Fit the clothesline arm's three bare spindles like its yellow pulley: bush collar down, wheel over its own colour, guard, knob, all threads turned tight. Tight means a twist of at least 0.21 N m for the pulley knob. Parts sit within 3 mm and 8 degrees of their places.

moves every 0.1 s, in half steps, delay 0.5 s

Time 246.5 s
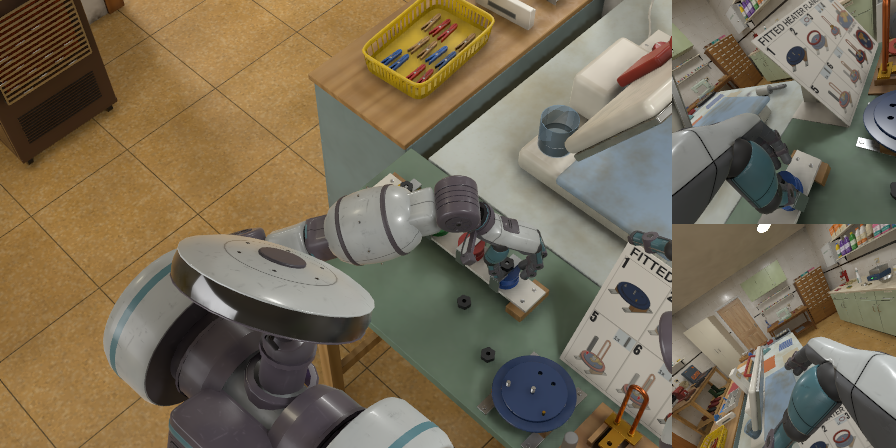C554 R609790456472547584595502530119t521486652i530630654m506630655e604829306 L563915521500600500401500484032t522469653i534417654m509416654e430897515

L468500473t500498500
L482498455t501501501
L501502445i500506499
L517502451i500511498
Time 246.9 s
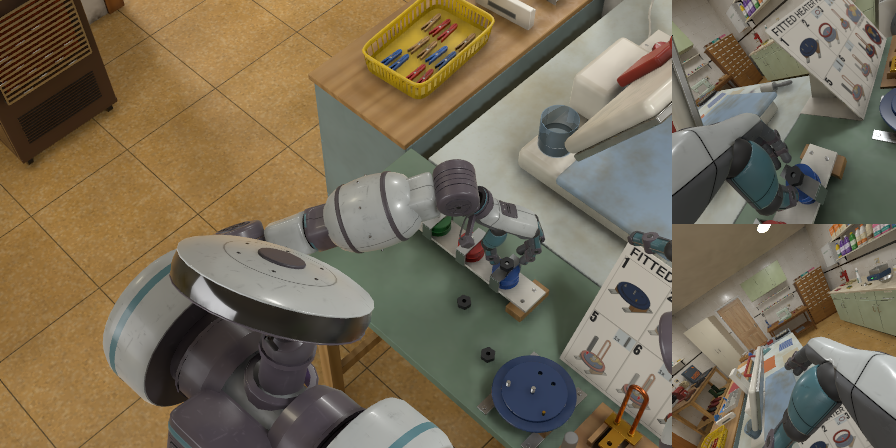C554 R609790457472547584595502531119t521486652i530630654m506630655e604829306 L560915530500600499401500484034t521470653i534415655m509415655e426894518

L532502466i499509498m501506498
L538500492i500502500m500508498
L532498524i500499501m500503499
L518502545i500497501
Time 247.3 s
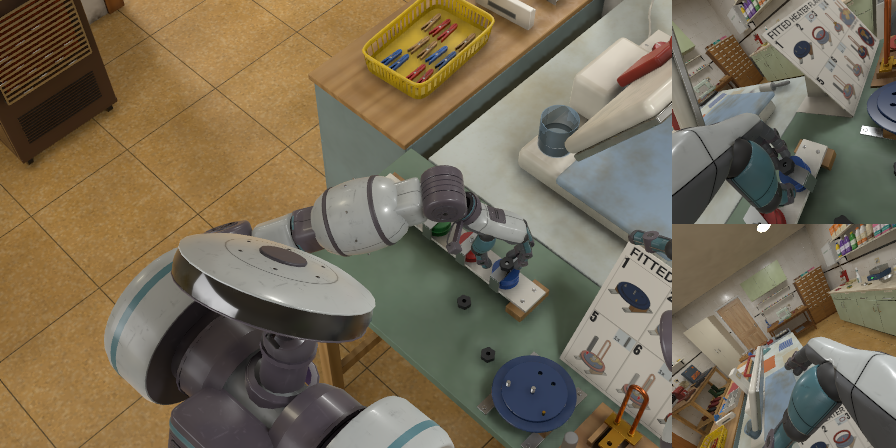C554 R610790457472547584595502531119t521486652i530630654m506630655e604829306 L557914524501600500401501484038t521469653i534410656m508410656e423896517

L498500553m500499500
L479502551t493494499
L467504533t491489498
L462504504
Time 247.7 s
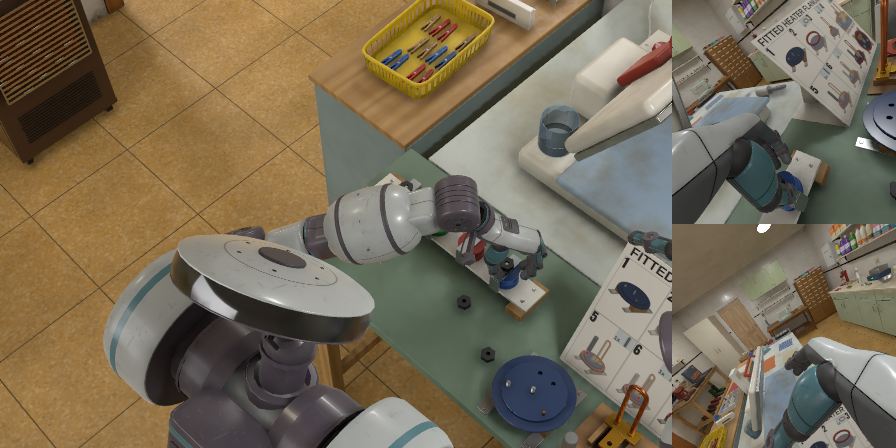C554 R609790456472547584595502530119t521486652i530630654m506630655e604829306 L563915521500600500401500484033t522469654i534417655m509416654e430896516

L468500473t500499499
L482496455t502501500
L501500445i500506498
L517500451i500511498
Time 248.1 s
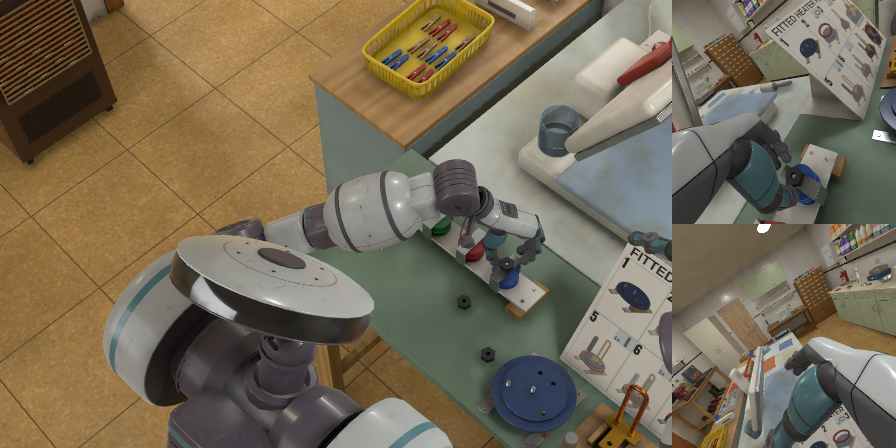C554 R609790457472547584595502531119t521486652i530630654m506630655e604829306 L559915530500600499401500484033t520468653i534415655m509415654e426894519

L531502468i499508498
L539500493i500501500m501508498
L532498524
L519502542i500498501m500501500
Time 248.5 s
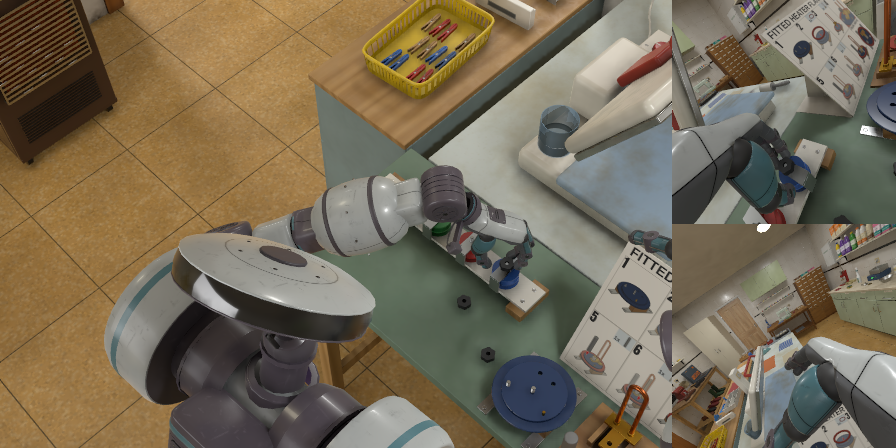C554 R610790457472547584595502531119t521486652i530630654m506630655e604829306 L557915524500600500401501484038t521468653i534410655m508409656e423896517

L497502551m500499500
L483502554t493495499
L486504539t491490499
L496502513t495492499
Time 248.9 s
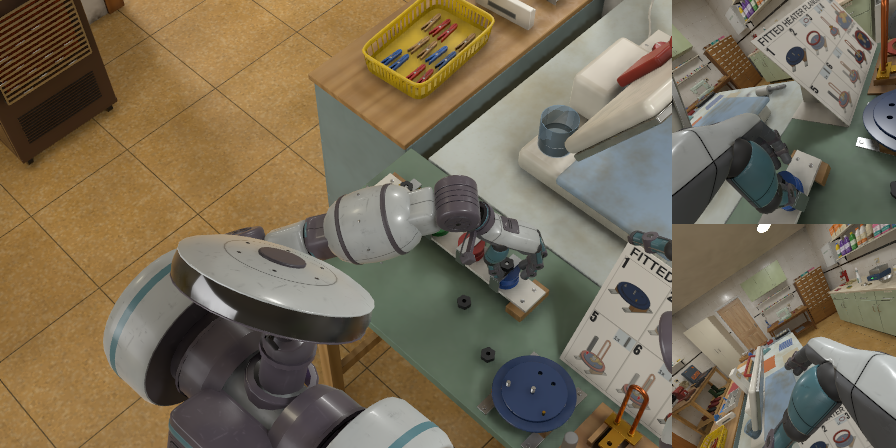C554 R609790456472547584595502530119t521486652i530630654m506630655e604829306 L563915521500600500401500484032t522469653i534417654m510416654e430896516

Lt499498500
Lt501501500
Lt502502500
hold
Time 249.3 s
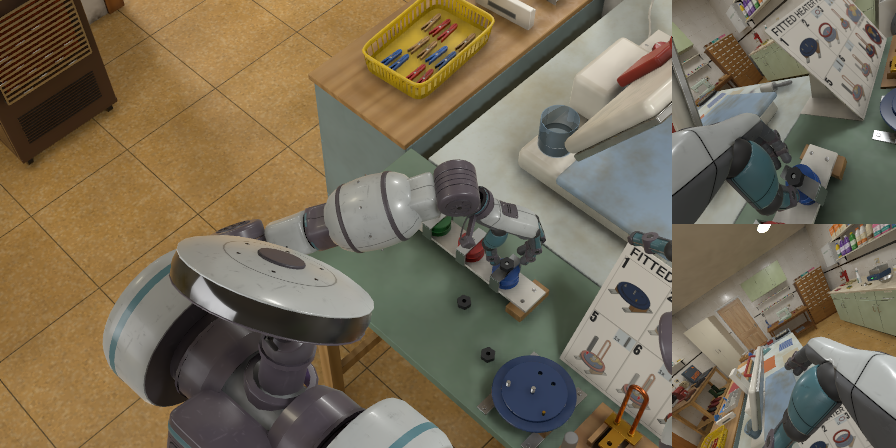C554 R609790457472547584595502530119t521486652i530630654m506630655e604829306 L561915531500600499401500484033t520469653i534415655m509416654e428894518

L488502499
L471502497
L467500483
L475498464
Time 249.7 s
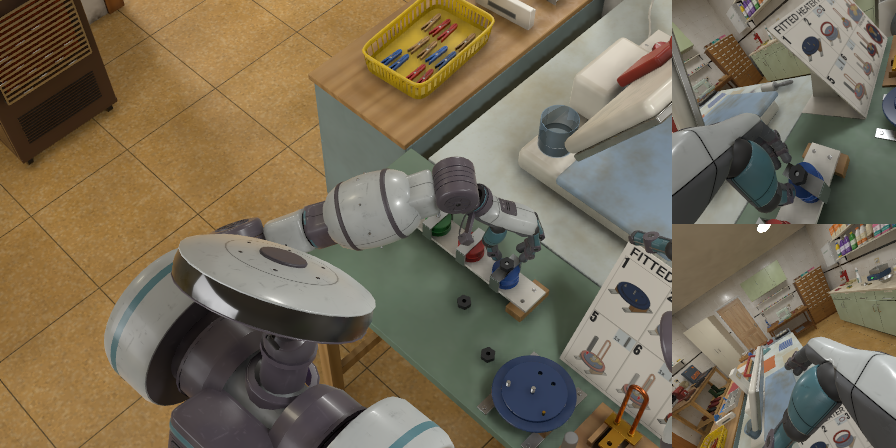C554 R609790456472547584595502531119t521486652i530630654m506630655e604829306 L561915530500600500401500484032t520468653i534415655m509416654e428894518

L491500448
L510502445i500510498
L525502458i499511498m500504500
L536502479i500504499m500508499
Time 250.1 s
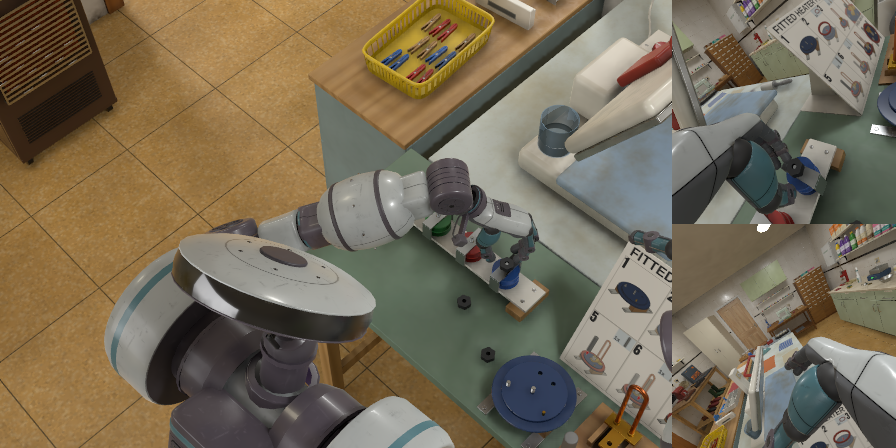C554 R609790457472547584595502531119t521486652i530630654m506630655e604829306 L557915529500600500401500484035t521469653i534413655m509416654e423894518

L537498510i500499500m500506499
L528500537m500501499
L509502547m500499500
L487500554
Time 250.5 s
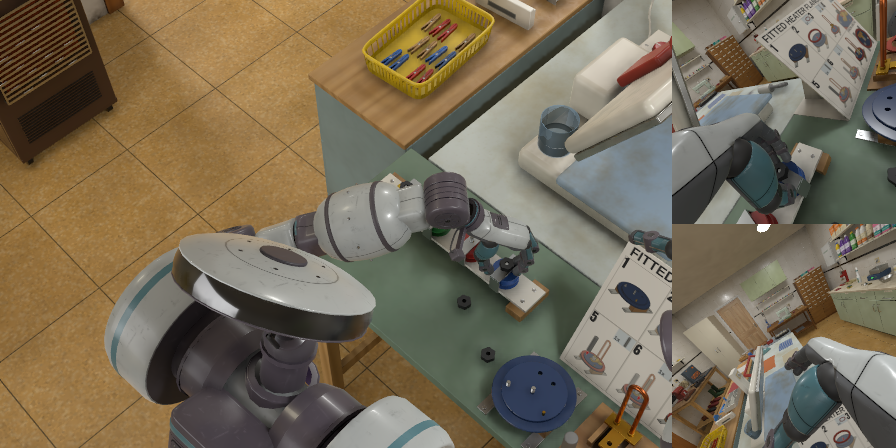C554 R609790456472547584595502531119t521486652i530630654m506630655e604829306 L560915519500600500401500484033t521469653i534417654m509413655e425897515

L470502547t491491499
L464502521t493489498
L462504488t498496499
L474498462t501500500
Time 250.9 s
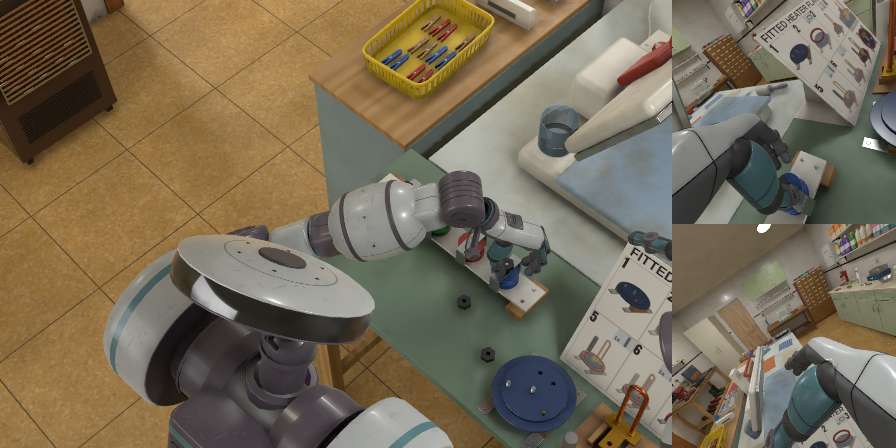C554 R609790456472547584595502530119t521486652i530630654m506630655e604829306 L563915526499600499401499484041t528477654i534416654m509416654e431895517

L491498448
L509502444t502502501i500510499
L525502458i499511499
L537502476i500504499m501508498
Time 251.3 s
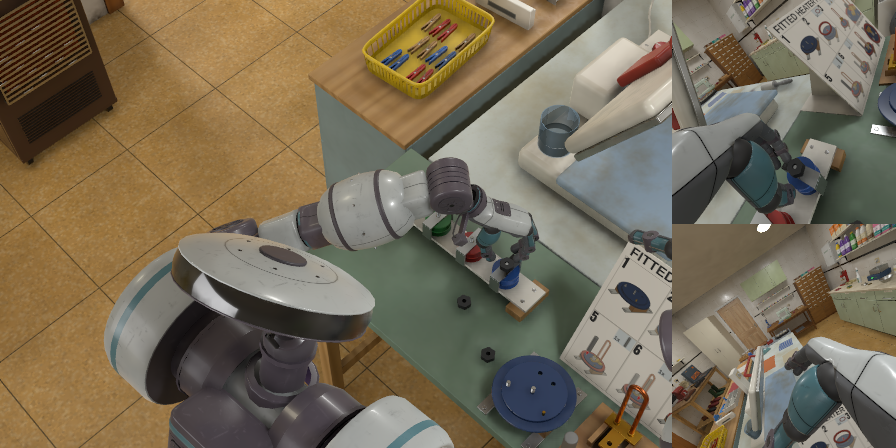C554 R609790457472547584595502531119t521486652i530630654m506630655e604829306 L557915530500600500401500484032t519467652i534413655m509415654e423895518

L537498510i500499500m500507498
L528500537m500502500
L509502547m500499501
L487500554t496497499
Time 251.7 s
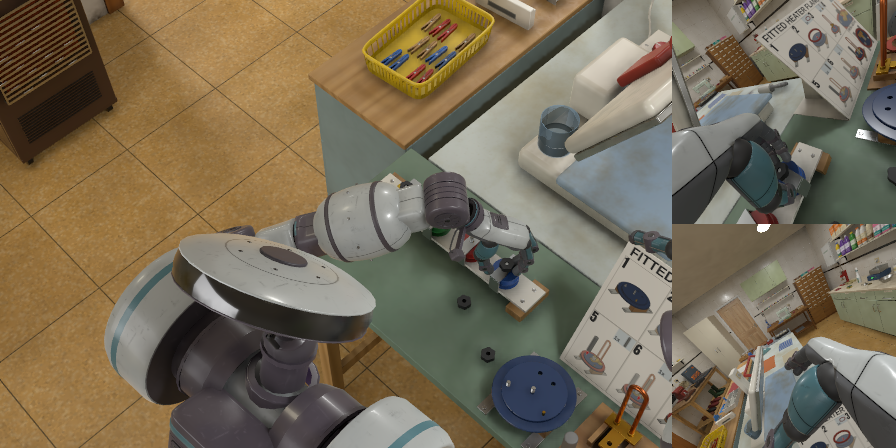C554 R610790457472547584595502531119t521486652i530630654m506630655e604829306 L559915520500600500401500484035t521469653i534416654m509411655e425897515

L470502547t491493499m500499500
L460502527t489490498
L463504490t496495499
L475500464t499500500
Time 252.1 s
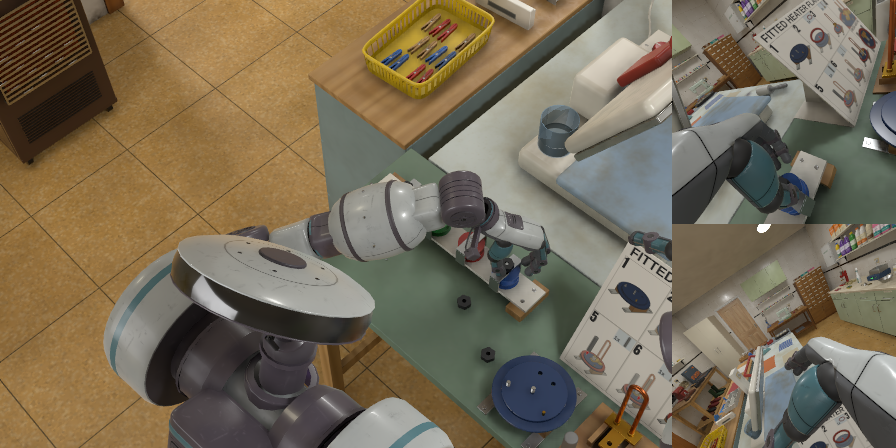C554 R609790456472547584595502530119t521486652i530630654m506630655e604829306 L564915524499600499401499484038t530474654i534416654m509416654e431896516

L491498448
L509500444t501501500i500509499
L526500455i499511498
L538500469i499508499
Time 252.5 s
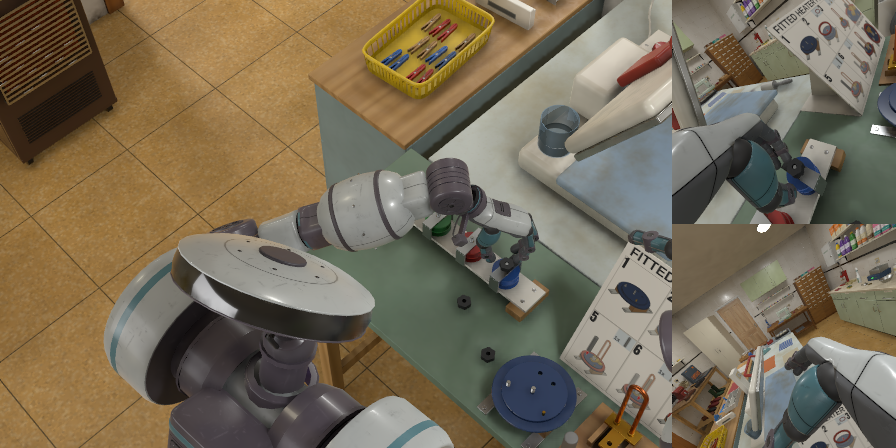C554 R609790457472547584595502531119t521486652i530630654m506630655e604829306 L557915530500600500401500484033t521467653i534412655m509415654e423895518

L537498506i500501500m501506498
L527500535i500498500m500501499
L508502550i500497500
L488500556m500499501
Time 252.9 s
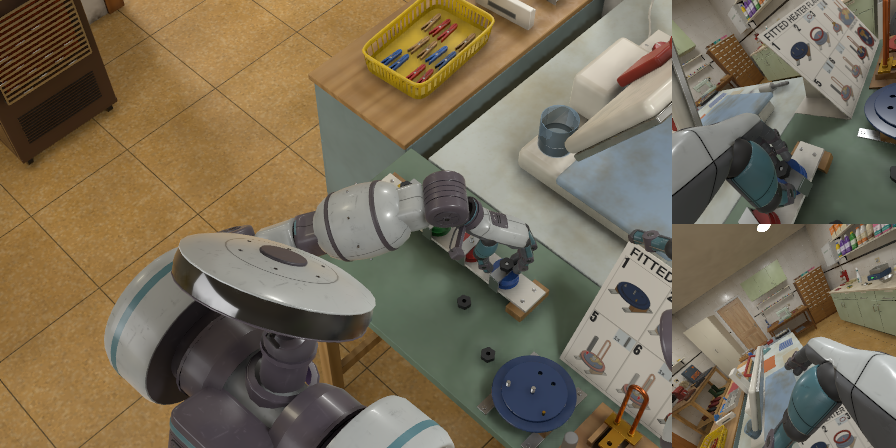C554 R609790457472547584595502531119t521486652i530630654m506630655e604829306 L559915521500600500401500484035t521468653i534416655m509411655e425897515

L481502550
L490502528t490490499
L498504505500502500500
Lt500499500
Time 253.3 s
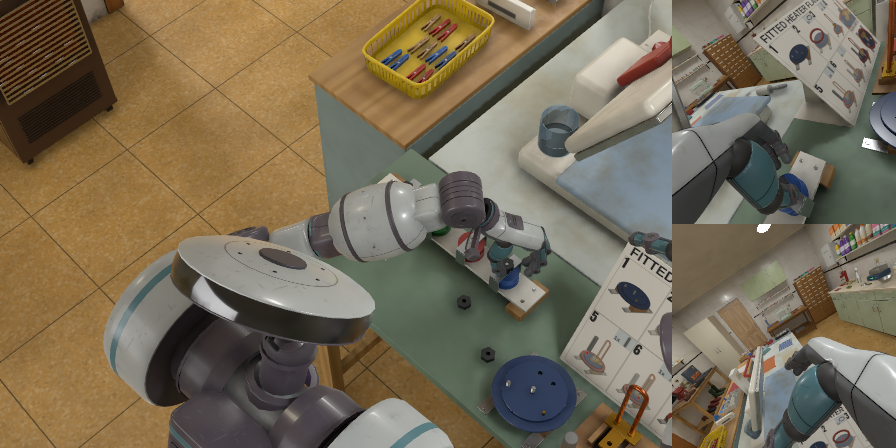C554 R609790456472547584595502530119t521486652i530630654m506630655e604829306 L564915524499600499401499484038t531474654i534416654m509416654e431896516

Lt501501500
hold
L497500499t501499500m500502499
L492500488t500496500i500504500m500506499
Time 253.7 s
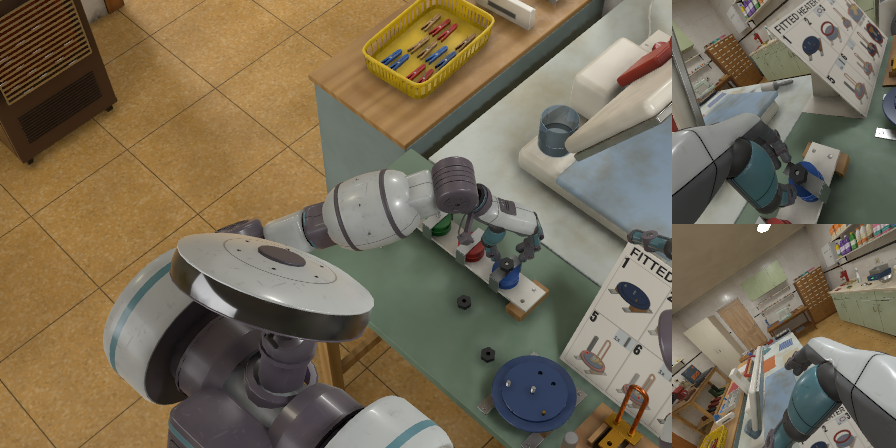C554 R609790457472547584595502531119t521486652i530630654m506630655e604829306 L561915531500600499401500485032t520468653i534415654m509415655e428894518

L487500475500498500500m500505500
L490500471t500496500m500504500
L497500477t500496500i500504500m500504500
L503500487t501501500i500499500m500505500
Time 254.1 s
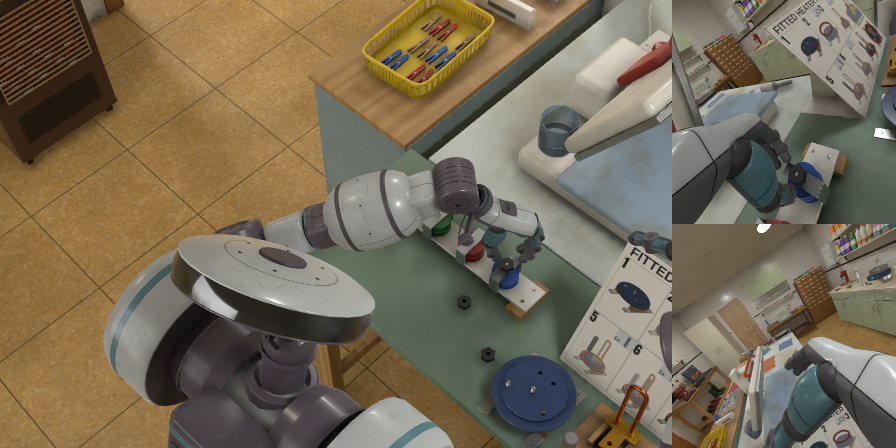C554 R609790456472547584595502531119t521486652i530630654m506630655e604829306 L561915530500600500401500485033t521468653i534415654m509415655e428894518

Lm500501500
Lt502488497i499504499m499504498
Lt503475493i499511497m499508496
Lt503467488i498515495m499513494
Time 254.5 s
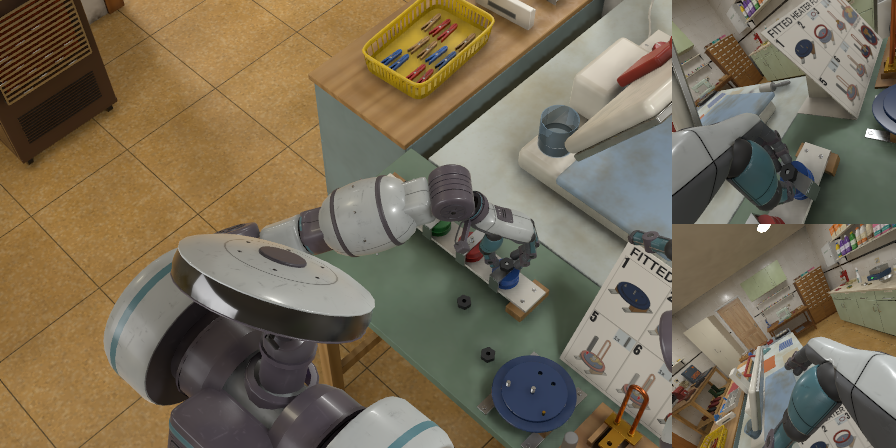C554 R609790456472547584595502531119t521486652i530630654m506630655e604829306 L559915525500600500401500484024t521464653i534419654m509421654e426896517

Lt503469489i499512496
Li498512496m499514494
hold
hold
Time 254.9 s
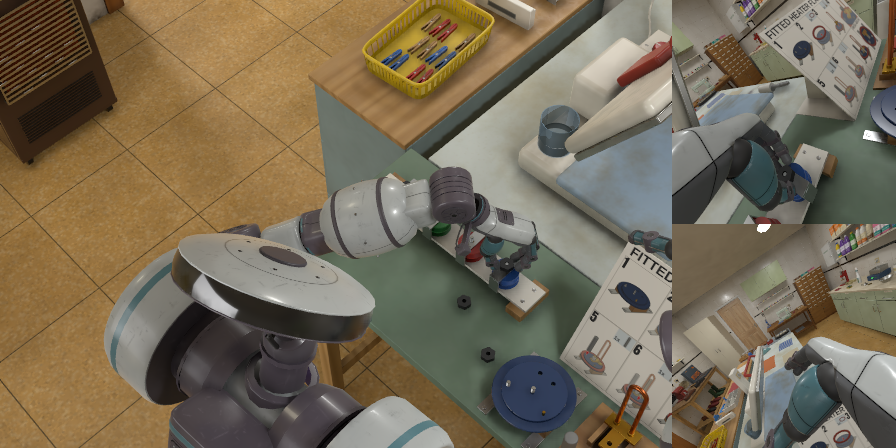C554 R609790457472547584595502531119t521486652i530630654m506630655e604829306 L560915525500600500401500484021t521463653i533421654m509423654e426896516

L502500499500508500500
L502500499500516500500
L504500498500524500500
L504500498500530500500
L503500496500534500500
L503500496497534499500
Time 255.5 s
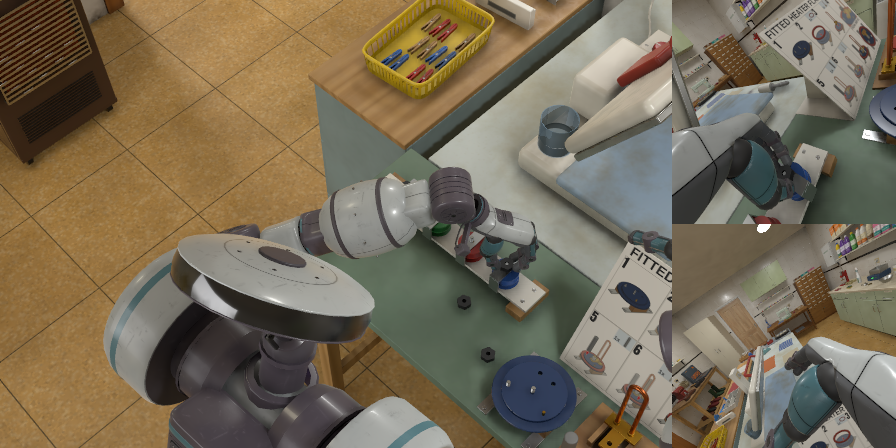C554 R609790457472547584595502531119t521486652i530630654m506630655e604829306 L559915525500600500401500486019t521462653i533422653m508423654e426896517

L503500496497534499500t499470489i499513496m500511495
L502500495500534500500
L502500495500526500500
L502500495500518500500t496470489
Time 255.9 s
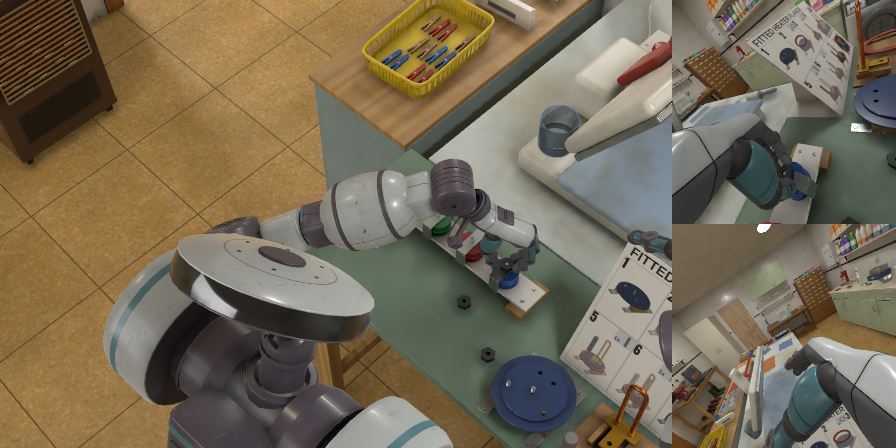C554 R609790457472547584595502531119t521486652i530630654m506630655e604829306 L559915525499600500400499506019t524462653i533421654m508425653e426892520

L502500495500514500500
L502500495497512499500
L502500495497512499500
L502500495500514500500t494471489
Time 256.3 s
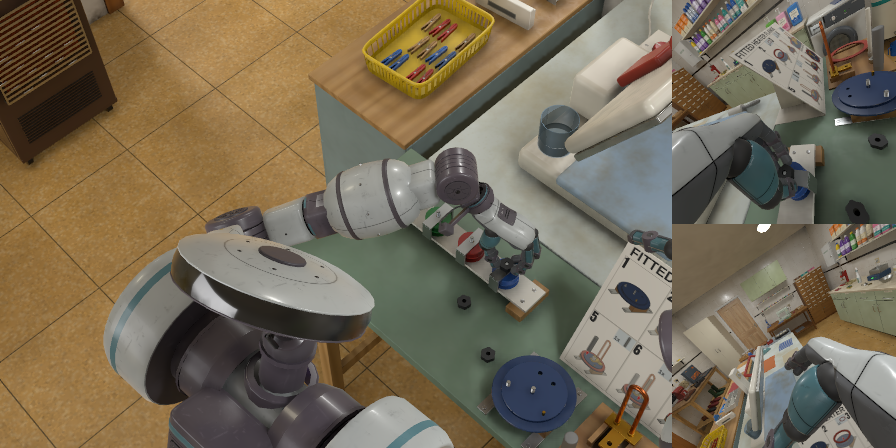C554 R609790457472547584595502530119t521486652i530630654m506630655e604829306 L560915525500600500404499527019t526462653i534421654m508425653e428889523

L502500495500514500500
L502500495500514500500
L502500495500514500500
L500500500500496500500t493471489
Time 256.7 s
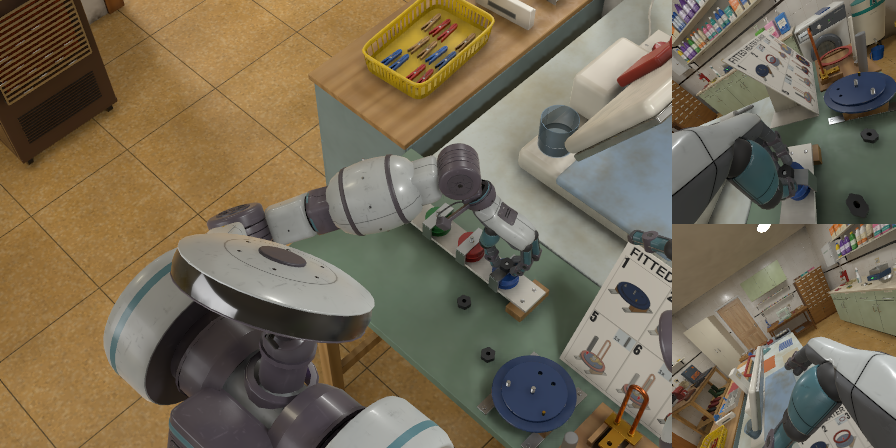C554 R609790457472547584595502531119t521486652i530630654m506630655e604829306 L560915525500600500406500535018t526462653i534421654m507425653e429888524

hold
hold
L502500499t493471489
hold
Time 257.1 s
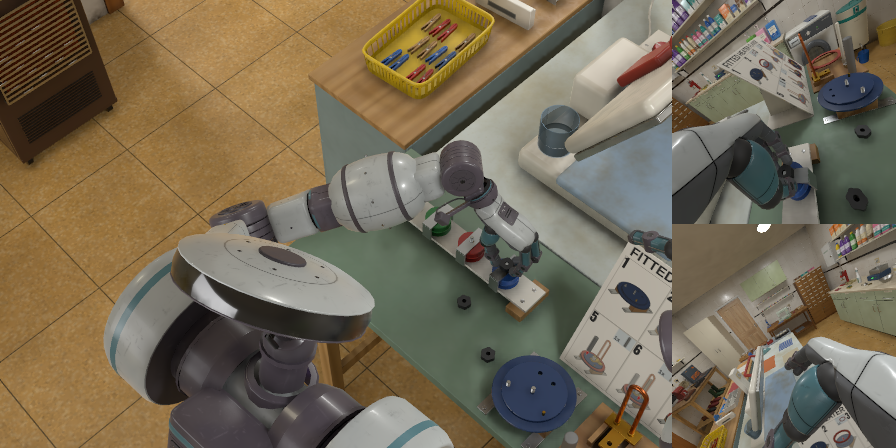C554 R609790457472547584595502530119t521486652i530630654m506630655e604829306 L560915525500600500409500542018t525462653i534421654m507425653e430887524

L502500499500500500500t495485495i499507498m501506498
L502500499500498500500t501500500i500501500m500501500
L502500499500496500500t500501500i500499500m500499500
L500500500500494500500
L499500498500494500500t499500500i500499500m500498500
L500500500500494500500i500498500
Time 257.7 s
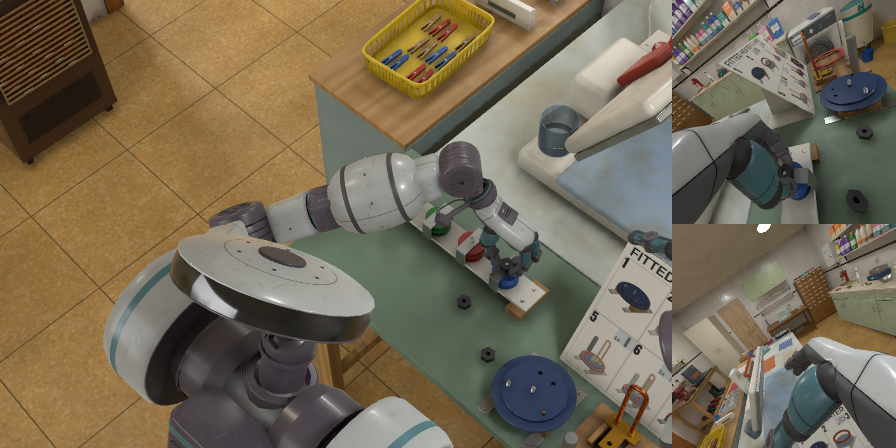C554 R609790457472547584595502531119t521486652i530630654m506630655e604829306 L559915525500600500407500538019t524462653i534421654m507424653e429888524

L500500500500494500500t499504500i500495500m500495500
L500500500500492500500t497509499i500491500m501488500
Lt496513499i500489500m501486500
L500498500t497508500i499493501m501491501
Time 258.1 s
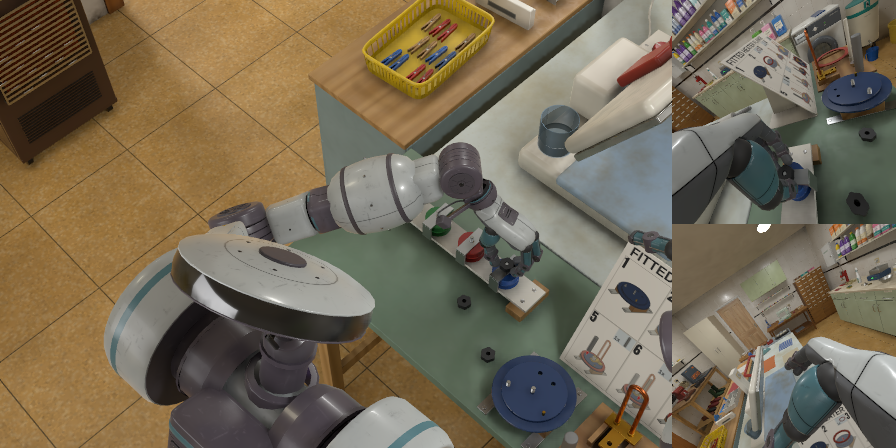C554 R609790456472547584595502531119t521486652i530630654m506630655e604829306 L560915525500600500406500534023t525464653i534420654m507423654e429888524

L499488498500498500500
L498474496500496500500i499500500
L496470488500492500500t500499500i500501500
L494480476500484500500
